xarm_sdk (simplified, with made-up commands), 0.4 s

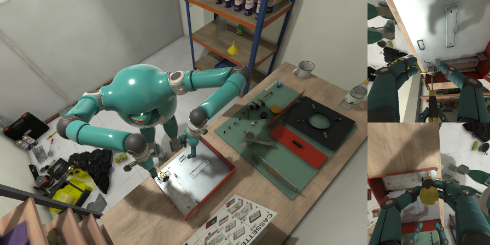R 501 27 196, 0 -7 -100, -90 -44 3, 22, tips 0 -21 144, 12 17 145, -12 19 146. L 428 192 142, 11 -35 -93, 96 27 1, 46, tips 0 32 145, 12 -31 147, -12 -31 146. Base. Camera 820 223 972, -56 -1 -83, 17 98 -13
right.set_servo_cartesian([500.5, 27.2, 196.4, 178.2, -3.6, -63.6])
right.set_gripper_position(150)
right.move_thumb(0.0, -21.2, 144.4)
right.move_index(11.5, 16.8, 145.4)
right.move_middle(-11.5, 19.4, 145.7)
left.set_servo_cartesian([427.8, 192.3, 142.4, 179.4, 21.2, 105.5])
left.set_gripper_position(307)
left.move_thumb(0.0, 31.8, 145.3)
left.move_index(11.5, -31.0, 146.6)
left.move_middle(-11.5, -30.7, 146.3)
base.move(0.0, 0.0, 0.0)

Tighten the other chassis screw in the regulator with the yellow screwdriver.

right.set_servo_cartesian([500.0, 25.2, 195.3, 178.6, -3.7, -117.6])
right.set_gripper_position(50)
right.move_thumb(0.0, 15.3, 123.8)
right.move_index(11.5, -12.7, 130.0)
right.move_middle(-11.5, -9.1, 132.2)
left.set_servo_cartesian([427.9, 192.2, 142.4, 179.4, 21.2, 105.5])
left.set_gripper_position(306)
left.move_thumb(0.0, 31.6, 145.2)
left.move_index(11.5, -31.1, 146.6)
left.move_middle(-11.5, -30.4, 146.2)
base.move(0.1, 0.0, 0.0)
